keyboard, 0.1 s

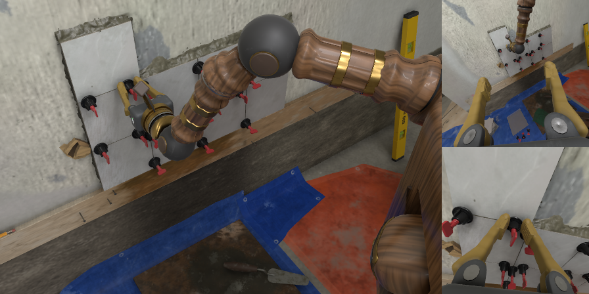R -203 640 811, -55 1 84, 84 2 55, 22. L -24 579 255, -20 7 98, 98 7 19, 100. Camera 1373, 0 72 70, 100 0 0

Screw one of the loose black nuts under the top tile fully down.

R> z10
